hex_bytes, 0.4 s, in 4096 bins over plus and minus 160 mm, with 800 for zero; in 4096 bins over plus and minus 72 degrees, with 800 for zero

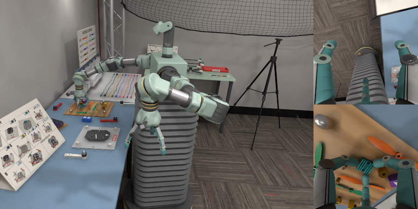R -555 798 1657, 0 100 0, 2 0 100, 40, tips 0 -28 132, 23 14 131, -25 14 133. L -4 506 760, 0 100 0, -95 0 -31, 142, tips 0 82 147, 71 -41 147, -71 -41 147. Base. Camera 810, 3 41 91, 100 -6 0

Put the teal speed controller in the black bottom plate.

8008047F3800800800C2180083E8007DC7E1800800800800800800800800800800000800800800800800800800800800800800800
